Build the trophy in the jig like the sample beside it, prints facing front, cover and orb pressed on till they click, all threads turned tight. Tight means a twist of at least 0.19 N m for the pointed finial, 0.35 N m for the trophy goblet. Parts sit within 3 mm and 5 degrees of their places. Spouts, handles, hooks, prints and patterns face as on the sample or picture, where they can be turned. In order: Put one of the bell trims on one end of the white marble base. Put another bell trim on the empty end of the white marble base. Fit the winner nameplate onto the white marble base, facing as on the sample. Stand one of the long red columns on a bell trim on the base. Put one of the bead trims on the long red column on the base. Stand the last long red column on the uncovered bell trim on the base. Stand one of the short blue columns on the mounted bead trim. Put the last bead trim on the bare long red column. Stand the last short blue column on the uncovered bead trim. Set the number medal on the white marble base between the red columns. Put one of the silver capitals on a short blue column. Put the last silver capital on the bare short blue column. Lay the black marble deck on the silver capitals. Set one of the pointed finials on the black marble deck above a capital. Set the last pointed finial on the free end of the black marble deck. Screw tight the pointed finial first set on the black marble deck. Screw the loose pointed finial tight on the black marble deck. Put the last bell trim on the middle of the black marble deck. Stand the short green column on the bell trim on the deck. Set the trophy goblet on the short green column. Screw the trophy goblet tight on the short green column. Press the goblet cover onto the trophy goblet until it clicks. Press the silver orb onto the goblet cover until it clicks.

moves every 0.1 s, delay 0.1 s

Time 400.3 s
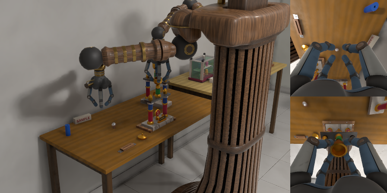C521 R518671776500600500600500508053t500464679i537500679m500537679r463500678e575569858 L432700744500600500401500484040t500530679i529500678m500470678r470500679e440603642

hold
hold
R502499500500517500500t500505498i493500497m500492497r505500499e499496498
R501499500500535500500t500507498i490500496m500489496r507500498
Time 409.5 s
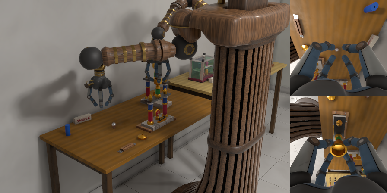C521 R518671776500600500492500600052t500464679i536499679m499536679r463500678e574559854 L432700744500600500401500484040t500530679i529500678m500470678r470500679e440603642

R501499500500477500500t500498500i502500500m500502500r498500500
R502499500500460500500t500498500i502500500m500502500r498500500e501509504
R502500500500454501500t500495500i505500500m501504500r496500500
R502500500500452501500r496500500e500508502
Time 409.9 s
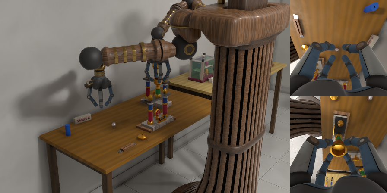C521 R518671776500600500471500596057t500462680i538499679m499538679r461499679e574563856 L432700744500600500401500484040t500530679i529500678m500470678r470500679e440603642

R502499500500452500500r498501500
R501499500500453500500e499506501
R501500500500453500500
R502500500500452500500
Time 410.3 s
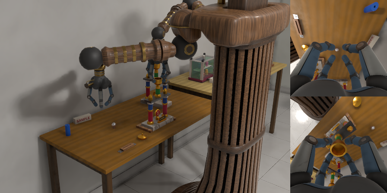C521 R518671776500600500414500552064t500458680i541499679m499542679r458500679e575566857 L432700744500600500401500484040t500530679i529500678m500470678r470500679e440603642

R502499500500452500500e500507502
R502499500501452500500
R501499500501453500500e499506502
R501500500500453500500e500506502
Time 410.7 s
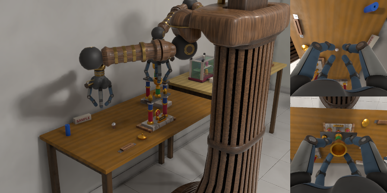C521 R518671776500600500402500480064t500458680i542499679m499542679r458500679e575569858 L432700744500600500401500484040t500530679i529500678m500470678r470500679e440603642

R501500500500452500500
R502500500500452500500e500506502
R502499500500453500500
R501499500500453501500e500506501
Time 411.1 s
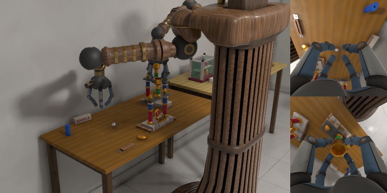C521 R518671776500600500440500420064t500458680i542499679m499542679r458500679e575572858 L432700744500600500401500484040t500530679i529500678m500470678r470500679e440603642

R501500500500452501500
R502499500500452500500e500505501
R502499500500453500500
R502500500500453500500e500504501
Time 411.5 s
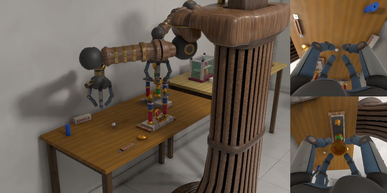C521 R518671776500600500509500400064t500458680i542499679m499542679r458500679e575574859 L432700744500600500401500484040t500530679i529500678m500470678r470500679e440603642

R502500500500452500500
R501499500500452501500e500503500
R501499500500453501500
R502499500501453500500
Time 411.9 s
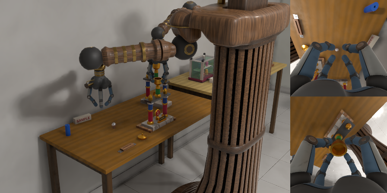C521 R518671776500600500573500432064t500458680i542499679m499542679r458500679e575575860 L432700744500600500401500484040t500530679i529500678m500470678r470500679e440603642

R502499500500452500500e499504500
R501500500500452500500
R501500500500452501500e501506502
R502499500500454501500t500507500i495501500m501494500r505500500
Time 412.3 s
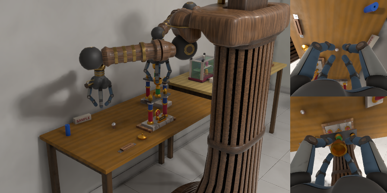C521 R518671776500600500600500499064t500458680i542499679m499542679r458500679e575577860 L432700744500600500401500484040t500530679i529500678m500470678r470500679e440603642

R502499500500458500500e501504502
R502500500500468500500t500507500i495500500m500494500r505500500
R501500500500484500500t500507500i495500500m500494500r506500500
Rt500501499i495500500m500499499r506500500
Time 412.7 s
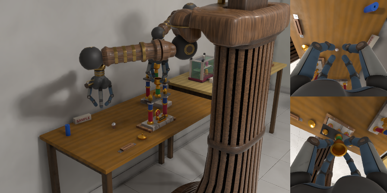C521 R518671776500600500582500557054t500464680i538500679m500537680r463500679e575579860 L432700744500600500401500484040t500530679i529500678m500470678r470500679e440603642

Rt500504498i497500499m500495498r503500499
Rt500507497i493500497m500490496r507500497
R502500500500508500500t500509496i491500495m500488495r509500495
R502499500500524500500i491500496e500496499
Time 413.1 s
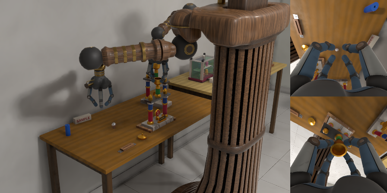C521 R518671776500600500581500559052t500465680i536500679m500537679r464501679e575579860 L432700744500600500401500484040t500530679i529500678m500470678r470500679e440603642

R502499500500538500500t500508497m500489496
R502499500500544501500
R502499500500546501500r508499497e500499500
R501499500500547500500e499495499
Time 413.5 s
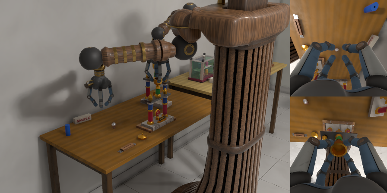C521 R518671776499600500600501505051t500465679i536500679m500536679r465501679e575578860 L432700744500600500401500484040t500530679i529500678m500470678r470500679e440603642

R501499500500547500500
R502499500500547500500e500499500
R502499500500547500500e500497500
R501499500500547500500e499496499
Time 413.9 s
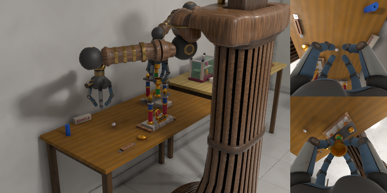C521 R518671776500600500578500438051t500465679i536500679m500536679r464500679e575576860 L432700744500600500401500484040t500530679i529500678m500470678r470500679e440603642

R501499499500547500500
R502499499500547500500e500497500
R501499500499547500500
R501499499500547500500e500496500
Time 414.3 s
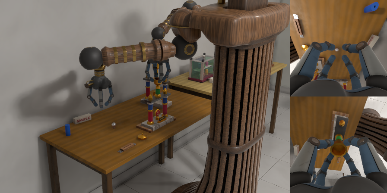C521 R518671776500600500518500402051t500465680i536500679m500536679r465500679e575574859 L432700744500600500401500484040t500530679i529500678m500470678r470500679e440603642

R501499499500547500500
R501499499500547500500e500496500
R501499500500547500500
R501499499500547500500e500494499
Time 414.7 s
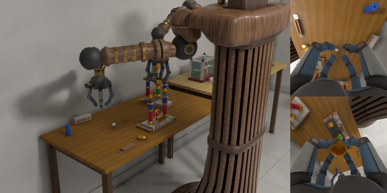C521 R518671776500600500448500414051t500465680i536499679m500536679r465500679e575572859 L432700744500600500401500484040t500530679i529500678m500470678r470500679e440603642

R501499499499547501500
R501499500500547501500e501496500
R501498500500547500500
R501499499500547500500e500496500
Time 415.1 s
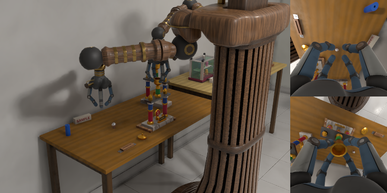C521 R518671776500600500405500470051t500465680i536500679m500536679r465500679e575570858 L432700744500600500401500484040t500530679i529500678m500470678r470500679e440603642

R501499500500547501500i491502497m499490497
R501498500500547501500e500494498
R501499500499547500500
R501499500499547500500e500493497
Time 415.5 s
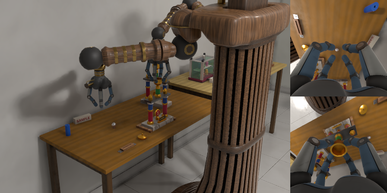C521 R518671776500600500409500541051t500465680i536500679m500536680r464500679e574567857 L432700744500600500401500484040t500530679i529500678m500470678r470500679e440603642

R501498500500547500500
R501499500500547500500
R501499500500547501500e500497499
R501499500500544501500t500506498i495500498m500493497r507500498e499493497
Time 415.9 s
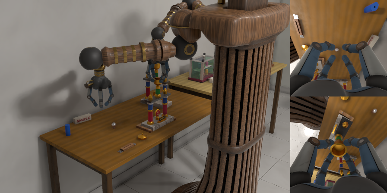C521 R518671776500600500458500591051t500465680i535500679m499536680r464500679e574565856 L432700744500600500401500484040t500530679i529500678m500470678r470500679e440603642

R501499500500537500500t500502499i498500499m500498499r502500499
R501498500500524500500t500499500i501500500m500501500r499500500
R501499501500497500500t500498500i501500500m500501500r499500500
R502499501500471500500t500498500i502500500m500502500r498500500e501505502
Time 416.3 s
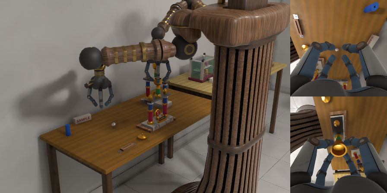C521 R518671776500600500501500600054t500464680i536501679m499538680r462500679e574562855 L432700744500600500401500484040t500530679i529500678m500470678r470500679e440603642

R502499500500458500500t500498500i503500500m501502500r498500500
R502499500500453500500t500494500i506500500m501505500r494500500e501508504
R502500500500452500500t500495499m501504499r495500499e500508503
R502500500500452500500t500497499i503500500r498500499e500506502
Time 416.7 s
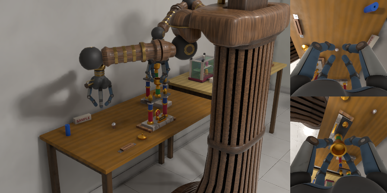C521 R518671776500600500441500581061t500459680i540501679m499541680r459500679e574565856 L432700744500600500401500484040t500530679i529500678m500470678r470500679e440603642

R501499499500452500500m500501499
R501499500500453500500r501500500e500508503
R502500500500453500500
R502500500500452500500e500508502
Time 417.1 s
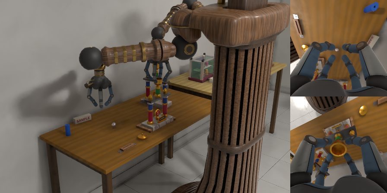C521 R518671776500600500402500521065t500458679i542501679m500542679r458500679e575567857 L432700744500600500401500484040t500530679i529500678m500470678r470500679e440603642

R501500500500452500500
R501499500500453500500e500506502
R501499500500453500500
R502499500500452501500e500504500
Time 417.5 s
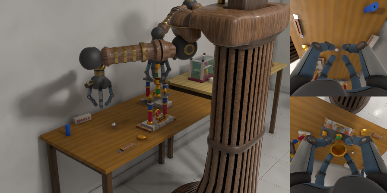C521 R518671776500600500413500450065t500458679i542501679m500542679r458500679e575570858 L432700744500600500401500484040t500530679i529500678m500470678r470500679e440603642

R502500500500452501500
R502499500500453500500
R502499500500453500500e499507501
R501500500500452500500
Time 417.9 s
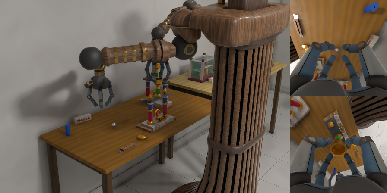C521 R518671776500600499469500405065t500458679i542501679m500542679r458500679e575573859 L432700744500600500401500484040t500530679i529500678m500470678r470500679e440603642

R501500500501452500500e498503500
R502500500500453501500
R502499500500453501500e501504501
R502499500500452500500
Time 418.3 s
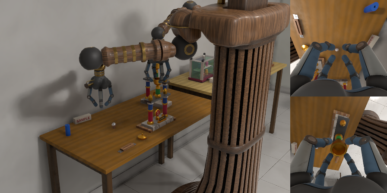C521 R518671776500600499540500409065t500458679i542501679m500542679r458500679e575575859 L432700744500600500401500484040t500530679i529500678m500470678r470500679e440603642

R501499500500452500500e499504500
R501500500500453500500
R501499500500453501500e500503500
R502499500500452501500
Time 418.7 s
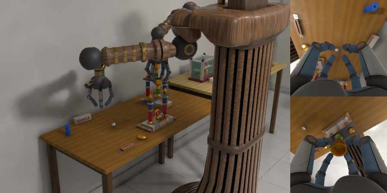C521 R518671776500600500591500459065t500458679i542501679m500542679r458500679e575576860 L432700744500600500401500484040t500530679i529500678m500470678r470500679e440603642

R502499500500452500500e500504501
R502500500500453500500t500501500i499499500m500499500
R501500500500455501500t500505500i495499500m500496500r504500500e500506501
R501500500500459501500
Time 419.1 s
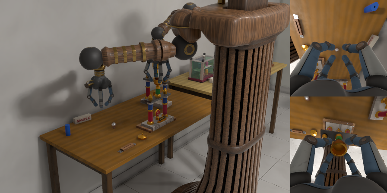C521 R518671776500600500595500530064t500458679i542500679m500542679r458500679e575578860 L432700744500600500401500484040t500530679i529500678m500470678r470500679e440603642

R502499500500472500500t500505500i495500500m500496500r504500500
R502499500500489500500t500505500i495500500m500495500r505500500
Rt500505500i498500500
Rt500500499i500500499m501500500r505500500
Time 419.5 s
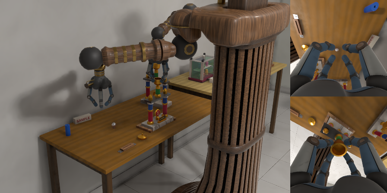C521 R518671776500600500580500560054t500464679i537500679m499538679r463500679e575579860 L432700744500600500401500484040t500530679i529500678m500470678r470500679e440603642

Rt500503498i495500497m501496498r503500498
R502500500500512500500t500506497i489500496m501491496r507500497e500498500
R501500500500529500500t500507497m500490496r508500496
R501499500500541500500t500507498e500498500
R502499500500545500500
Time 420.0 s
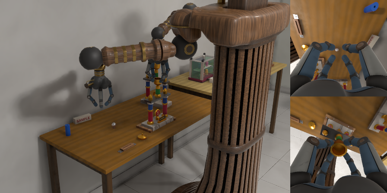C521 R518671776500600500591500542053t500465678i536500679m500537678r464500678e575579860 L432700744500600500401500484040t500530679i529500678m500470678r470500679e440603642

R502499500500547500500e500496499
R502499500500547500500
R502499500500547500500e499496498
R502499500500547500500
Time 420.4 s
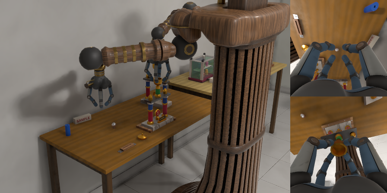C521 R518671776500600500596500473052t500465679i536500679m500537678r464500678e575577860 L432700744500600500401500484040t500530679i529500678m500470678r470500679e440603642

R502499499500547500500
R501499499500547500500e499499500
R501499499500547500500e499495499
R501499499500547500500
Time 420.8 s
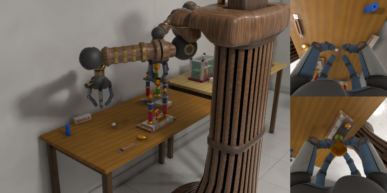C521 R518671776500600500561500421052t500465679i536499679m500537678r464500678e575575859 L432700744500600500401500484040t500530679i529500678m500470678r470500679e440603642

R501499499499547500500e501497500
R501499499499547500500
R501499500500547500500i490502496m498492497r507499497e500498500
R501499499500547500500e500497500
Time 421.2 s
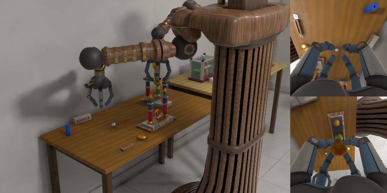C521 R518671776500600500485500401052t500464679i536499679m500536678r464500678e575573859 L432700744500600500401500484040t500530679i529500678m500470678r470500679e440603642

R501499499500547501500
R501499500500547501500e501497500
R501499500499547500500e501495499
R500499500499547500500
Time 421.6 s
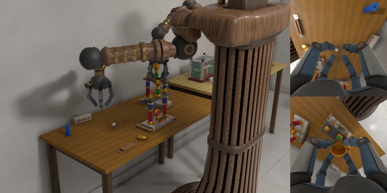C521 R518671776500600501423500436052t500465679i536500679m499537678r464499678e575571858 L432700744500600500401500484040t500530679i529500678m500470678r470500679e440603642

R500499500500547501500e500496499
R501499500500547501500t500507497i491501497m501492497
R501499500500547501500e500494498
R500499500500547500500
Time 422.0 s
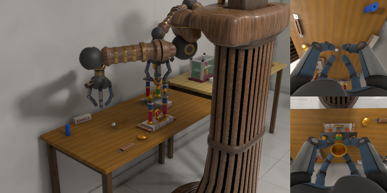C521 R518671776500600500400500502052t500465679i536500679m499536678r464499678e574569858 L432700744500600500401500484040t500530679i529500678m500470678r470500679e440603642

R501499500500547500500e500496499
R501499500500547501500
R501499500500547501500e500494498
R501499500500547500500
